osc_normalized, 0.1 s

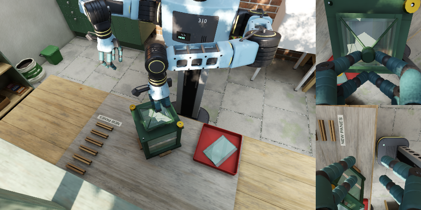R 357 -296 320, -1 0 -100, -100 -1 1, 39, tips 18 -27 131, 19 27 131, -19 27 131, -19 -27 131. L 485 -33 275, 1 0 -100, -74 -67 0, 15, tips 18 15 130, 19 -16 130, -19 -6 127, -19 6 127. Camera 846 125 810, -54 -25 -80, -35 93 -5

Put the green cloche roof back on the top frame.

[0.000, 0.000, 0.000, 0.000, 0.000, 0.000, 0.32, 0.000, 0.000, 0.000, 0.000, 0.000, 0.000, 0.000, 0.000, 0.000, 0.000, 0.000, 0.000, -0.002, -0.002, -0.015, 0.000, 0.000, 0.000, 0.99, 0.000, 0.000, 0.000, 0.000, 0.000, 0.000, 0.000, 0.000, 0.000, 0.000, 0.000, 0.000]
